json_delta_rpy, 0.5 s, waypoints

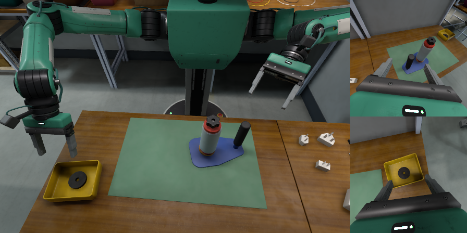R 680 -443 127, 47 0 -88, 1 -100 0, 90. L 504 178 215, 69 -45 -57, -55 -84 0, 90. Base. Camera 910 -55 621, -61 -7 -79, -8 100 -3

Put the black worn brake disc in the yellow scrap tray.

{"right": {"position": {"x": -26.3, "y": -15.3, "z": 20.1}, "rotation": {"roll": 0.1, "pitch": 0.4, "yaw": 0.1}}, "left": {"position": {"x": 0.5, "y": -0.3, "z": -0.2}}, "base": {"forward": 0.2, "left": 0.1, "turn_left": 0.0}}
